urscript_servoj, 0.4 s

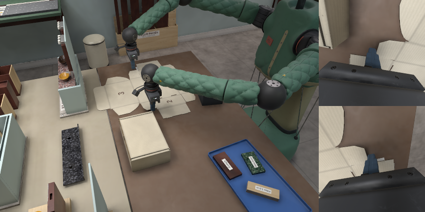R joints 106 30 -116 71 109 -78 34, 973 -222 30, 0 0 -100, 4 -100 0, 0. L joints 94 32 -93 74 93 -89 44, 957 196 28, 0 0 -100, 4 -100 0, 0. Torso joints 453. Base. Camera 1163 1108 845, -19 -73 -65, -96 28 -2
servoj([1.8512, 0.5161, -2.0317, 1.2338, 1.9044, -1.3536, 0.5908]) # right
rq_move(255) # right
servoj([1.6348, 0.5623, -1.6311, 1.2892, 1.6224, -1.5524, 0.7618]) # left
rq_move(255) # left
set_torso([0.453])
set_base([0.000, 0.000, 0.0000])

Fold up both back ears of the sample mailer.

servoj([1.8500, 0.5113, -2.0404, 1.2440, 1.9204, -1.3267, 0.5991]) # right
servoj([1.6243, 0.5561, -1.6247, 1.2918, 1.6246, -1.5387, 0.7706]) # left
rq_move(254) # left
set_base([0.000, 0.000, 0.0002])
